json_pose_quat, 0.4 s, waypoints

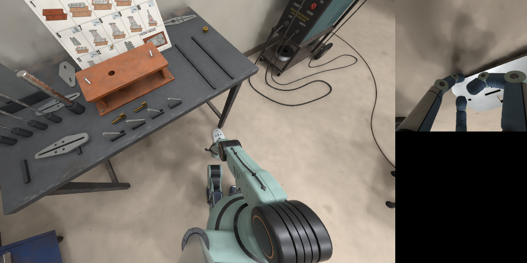R 332 48 15, 0 -19 -98, 67 -73 14, 10, tips 0 0 147, 17 9 108, -16 10 108. Base. Camera 78 213 1242, 37 2 -93, 5 -100 0
{"arm": {"position": [0.332, 0.048, 0.015], "rotation": [0.088, 0.930, 0.355, -0.034], "gripper": 0.010, "thumb": [0.000, 0.000, 0.147], "index": [0.017, 0.009, 0.108], "middle": [-0.016, 0.010, 0.108]}, "base": [0.000, 0.000, 0.000]}

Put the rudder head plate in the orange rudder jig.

{"arm": {"position": [0.326, 0.026, 0.013], "rotation": [0.080, 0.912, 0.398, -0.059], "gripper": 0.011, "thumb": [0.000, -0.002, 0.148], "middle": [-0.016, 0.010, 0.109]}, "base": [0.000, 0.000, -0.001]}
